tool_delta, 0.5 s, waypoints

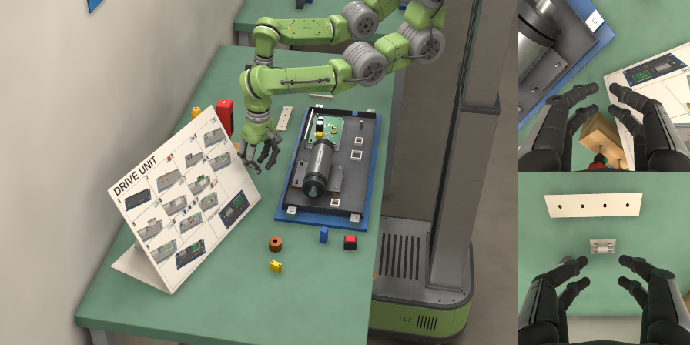R -24 1180 1917, -14 99 3, -20 1 -98, 44, tips 19 -30 147, 18 30 147, -18 30 146, -18 -30 147. L -17 1126 1511, 0 100 0, -82 0 -57, 14, tips 19 15 147, 18 -15 147, -18 -15 146, -18 15 147. Base. Camera 1246, -1 61 79, 100 2 0

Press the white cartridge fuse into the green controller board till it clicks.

R504500528499500499500t500500500i500500500m500500500r500500500 L500500500t500501500i500499500m500500501r500500500 B500500500
